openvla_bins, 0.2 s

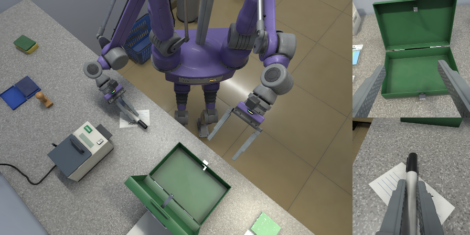R -178 -7 932, 60 74 29, -68 67 -31, 16. L 139 86 662, -56 79 24, -74 -61 28, 80. Camera 873, 0 -42 -91

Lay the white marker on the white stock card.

128 131 134 128 128 128 28 128 128 128 128 128 128 254
